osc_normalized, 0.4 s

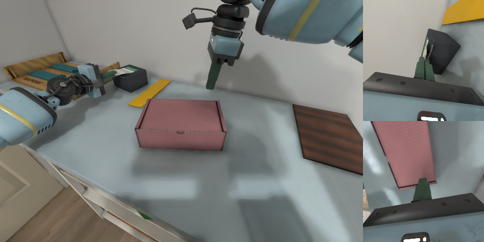R 611 -80 148, 1 14 -99, 100 -4 0, 0. L 834 282 87, 89 -45 -9, -8 4 -100, 1. Base. Head 0 40. Camera 231 0 333, 77 0 -64, 0 -100 0

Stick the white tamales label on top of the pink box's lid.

[0.000, 0.000, 0.000, 0.000, 0.000, 0.000, 0.97, -0.014, 0.004, 0.055, 0.000, -0.002, 0.061, 0.90, 0.000, 0.000, 0.000, 0.000, 0.000]
